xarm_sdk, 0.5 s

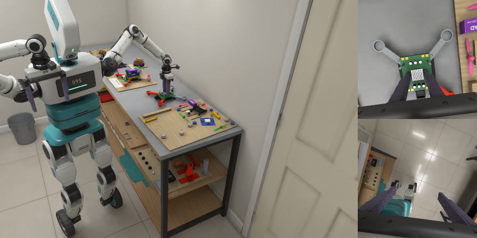R 318 -194 403, 0 0 -100, 0 -100 0, 128. L 30 696 43, 0 0 -100, 97 -23 0, 42. Base. Camera 1452 -514 1020, -61 58 -54, 67 74 3
right.set_servo_cartesian([318.1, -194.0, 403.4, -180.0, 0.0, 0.0])
right.set_gripper_position(850)
left.set_servo_cartesian([30.4, 696.4, 43.0, 180.0, -0.1, 77.0])
left.set_gripper_position(278)
base.move(0.0, 0.0, 0.0)

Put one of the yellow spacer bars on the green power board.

right.set_servo_cartesian([318.1, -194.0, 403.4, -179.9, 0.0, 0.0])
left.set_servo_cartesian([30.5, 696.6, 67.9, 179.9, -0.1, 77.0])
